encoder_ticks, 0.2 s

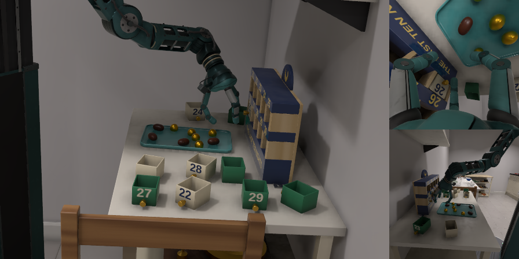R joints -61 31 52 -52 -80 -69, 423 393 80, 28 13 -95, -79 59 -16, 73, tips 0 -45 152, 39 22 153, -39 22 152. Torso joints 845. Base. Camera 1025 -971 583, -43 83 -35, 87 48 7
1350,2401,2640,1459,1140,1258,73,0,-45,152,39,22,153,-39,22,152,845,0,0,2048

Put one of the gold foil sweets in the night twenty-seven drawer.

1350,2396,2656,1478,1108,1253,69,0,-42,152,36,20,153,-37,21,152,845,0,0,2048
